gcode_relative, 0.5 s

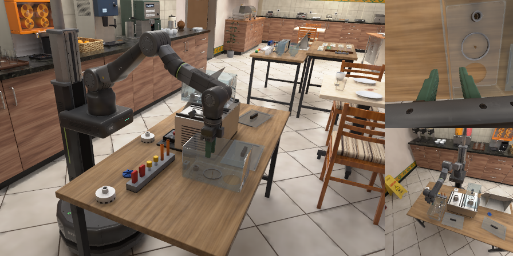R 751 -170 157, -1 0 -100, -3 100 0, 34. Base. Camera 1094 -1104 714, -38 83 -42, 90 43 4

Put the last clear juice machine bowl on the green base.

G91 G1 X1.4 Y0.5 Z-35.4
